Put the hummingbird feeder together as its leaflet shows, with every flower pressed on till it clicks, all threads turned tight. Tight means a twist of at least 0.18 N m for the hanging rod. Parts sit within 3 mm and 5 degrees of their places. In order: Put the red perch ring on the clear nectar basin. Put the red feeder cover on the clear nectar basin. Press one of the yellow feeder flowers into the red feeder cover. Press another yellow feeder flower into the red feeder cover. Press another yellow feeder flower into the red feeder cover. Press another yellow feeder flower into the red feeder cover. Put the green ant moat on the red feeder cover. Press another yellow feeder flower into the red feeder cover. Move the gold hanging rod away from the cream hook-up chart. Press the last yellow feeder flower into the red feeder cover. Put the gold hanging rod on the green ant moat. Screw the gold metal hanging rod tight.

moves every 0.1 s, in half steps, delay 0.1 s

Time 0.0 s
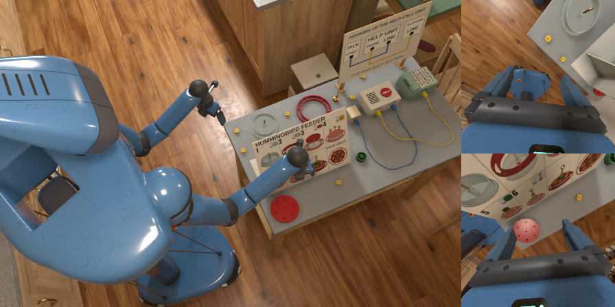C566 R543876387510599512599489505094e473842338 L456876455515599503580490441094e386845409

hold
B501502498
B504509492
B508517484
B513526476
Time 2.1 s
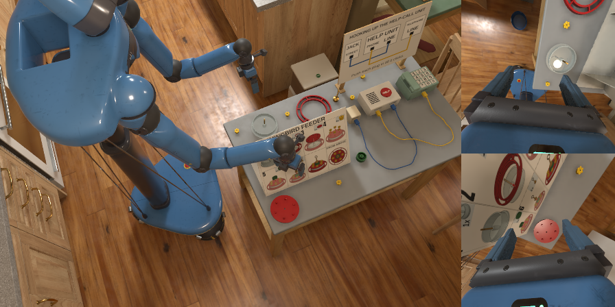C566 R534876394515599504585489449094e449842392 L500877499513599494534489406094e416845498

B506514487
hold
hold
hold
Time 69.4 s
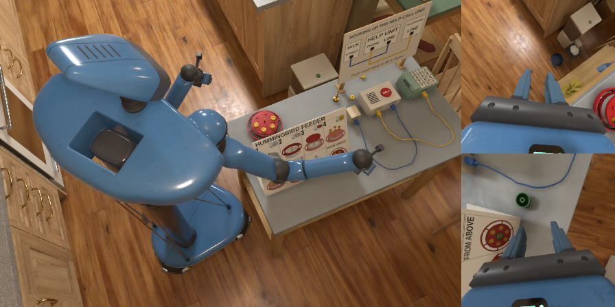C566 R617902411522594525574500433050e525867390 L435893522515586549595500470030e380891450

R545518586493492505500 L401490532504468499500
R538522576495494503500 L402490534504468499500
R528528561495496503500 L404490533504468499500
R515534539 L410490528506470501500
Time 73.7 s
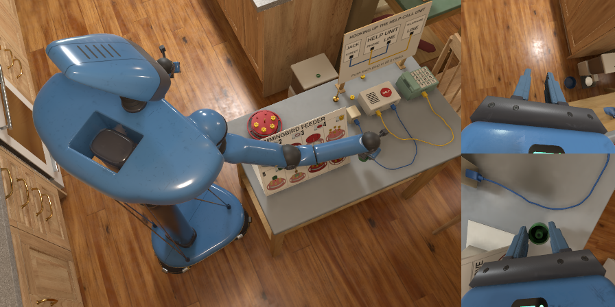C566 R618908417518596521577500436043e529862396 L403890532496583556600500506030e372892447

R451482415
R451484419501502502500
R457486428499502503500
R471490447
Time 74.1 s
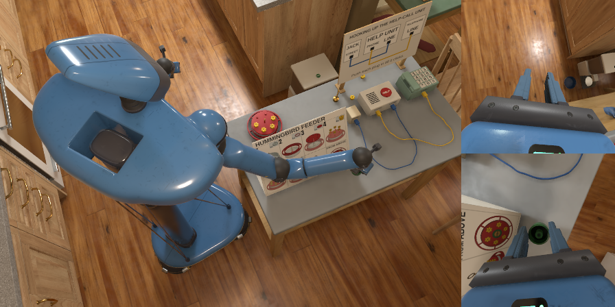C566 R608905401518596521576500435043e521871388 L403890532496583556600500506030e372892447

R483494468
R491498484500502500500
hold
R500498500
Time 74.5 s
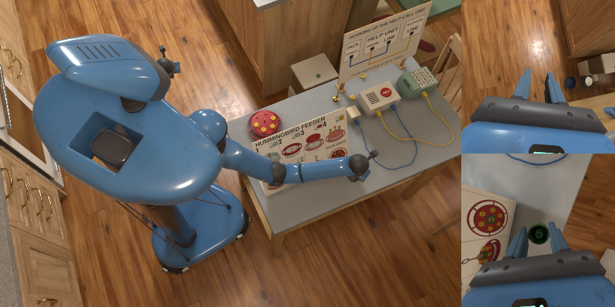C566 R606904397518596521575500434043e519872386 L403890532496583556600500506030e372892447

hold
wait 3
B500503496
B500507490
B500510485
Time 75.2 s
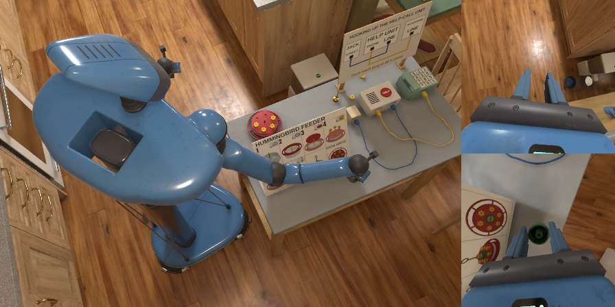C566 R605904395518596521574500433043e518872385 L404890533497583556600500505030e371892448

B500513481
B500516477
B501519472
B501522467
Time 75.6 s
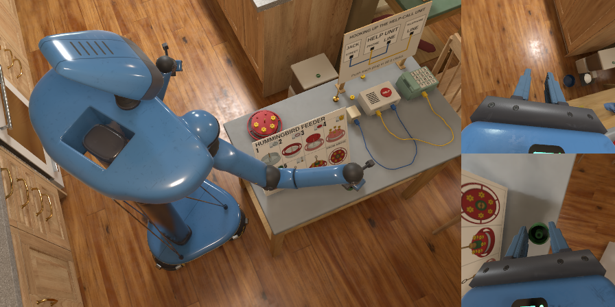C566 R598904384520596519569500428043e511872381 L407890536501583556600500498030e369892454

B501525462
B501527458
B501530454
B501533450
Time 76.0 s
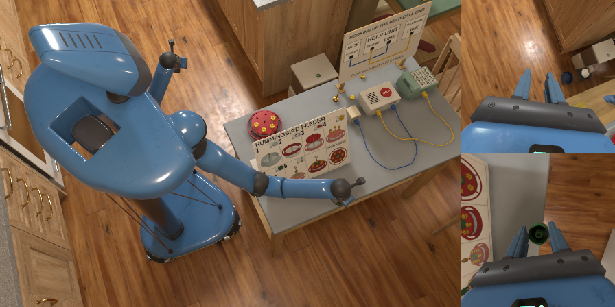C566 R583904363523596516558500418043e498872374 L416890542509583555599500483030e367892464

B502536446
B502539442
B502541439
B502542436
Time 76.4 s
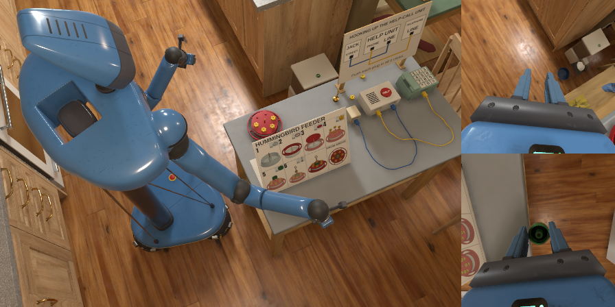C566 R559904341525596512542500409043e478872367 L428890547519583553594500465030e365892480

B503544432
B503546429
B503549426
B503550425
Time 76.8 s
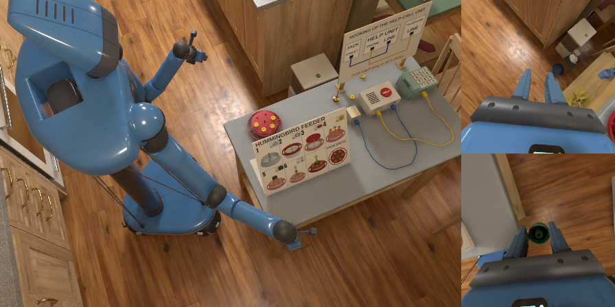C566 R530904322527596507523500403043e453872364 L442890550529583548585500448030e368892498

B504551423
B504552421
B504553420
B504554418
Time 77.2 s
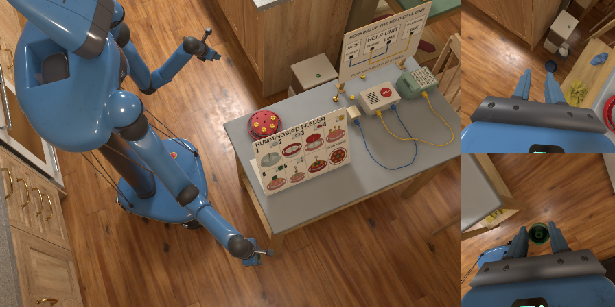C566 R490904308528596500499500400043e425872367 L459890550540583539570500428030e375892518

B504555417
B504555416
B504556415
B504556416
